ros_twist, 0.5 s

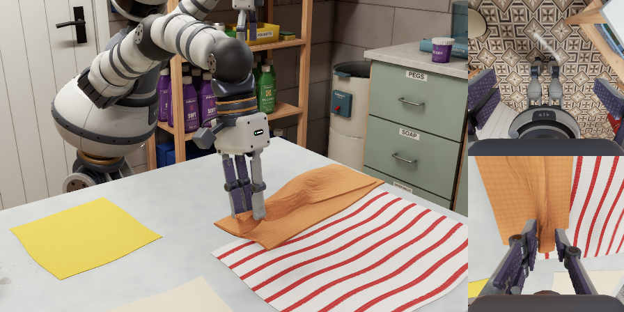R 444 -635 57, 16 -17 -97, 75 -62 23, 25. L 344 -8 196, 0 0 -100, 0 -100 0, 120. Camera 543 -1384 451, -15 91 -38, 99 16 -1

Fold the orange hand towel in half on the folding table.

right_twist: {linear: {x: 0.013, y: -0.021, z: -0.026}, angular: {x: -0.06, y: -0.05, z: 0.00}}
right_gripper: {position: 0.016}
left_twist: {linear: {x: 0.000, y: 0.000, z: 0.000}, angular: {x: 0.00, y: 0.00, z: 0.00}}
left_gripper: {position: 0.120}
